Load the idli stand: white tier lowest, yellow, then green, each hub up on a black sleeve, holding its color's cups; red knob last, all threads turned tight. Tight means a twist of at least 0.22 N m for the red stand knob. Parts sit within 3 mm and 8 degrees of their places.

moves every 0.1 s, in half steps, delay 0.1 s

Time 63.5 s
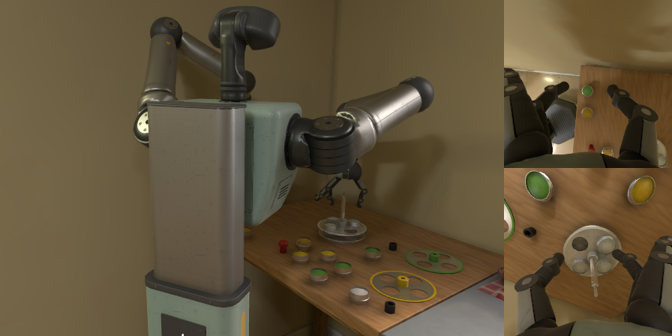C513 R586609595499600498404499528076t500453645i523599632m500546647r477599632e611514533 L475572632471587540581500559060t500540645i523399631m500462647r477398629e435472585

R477502400487522504500r500503498e524488457
R473510399485520506500r500504497e522492461
R471512399485518506500r500502498e526504459
R476514398485520506500e528516455
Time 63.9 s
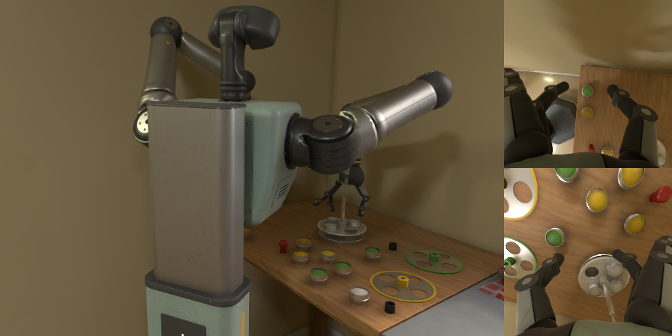C513 R580610570493599489411499546076t500453645i523599632m500546647r477602630e619511518 L475572632471587540581500559060t500540645i523399631m500462647r477398629e435472585

R480514398485520508500r500501499e531522450
R486520399484522512500e532528444
R492528398482524514500
R498532401480526515500
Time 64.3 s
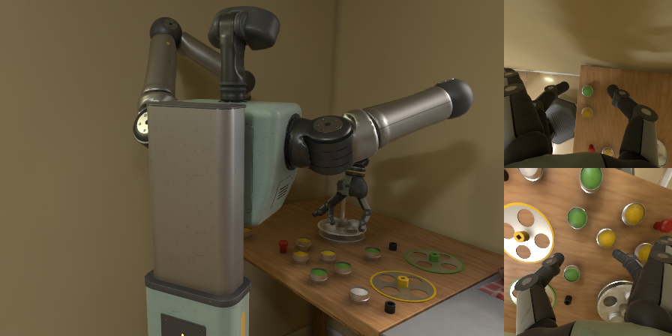C513 R577615548483596479420499561076t500453645i523599632m500546647r477601631e626517505 L475572632471587540581500559060t500540645i523399631m500462647r477398629e435472585

R500532401482526516500
R500532399481528518500
R500532399483526518500
R500534399483526518500
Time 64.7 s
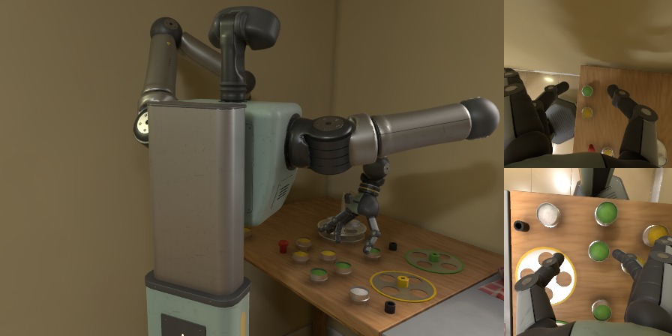C513 R577622526466590472435499576076t500453645i523599632m500546647r477601630e632528485 L475572632471587540581500559060t500540645i523399631m500462647r477398629e435472585

R501532401485526518500
R499532407488520514500
R498532415492514511500
R497524437495508505500
